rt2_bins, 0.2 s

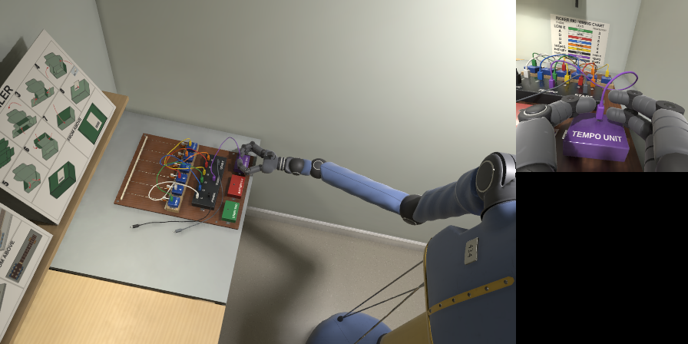R 808 -613 68, 100 0 -8, 0 -100 9, 17, tips 0 -21 159, 15 18 160, -15 18 160. Base. Camera 726 440 1557, -1 -56 -83, -98 -16 12

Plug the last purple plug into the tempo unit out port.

0 128 128 128 128 128 128 243 128 131 128 128 124 128 128 124 128 128 128 128
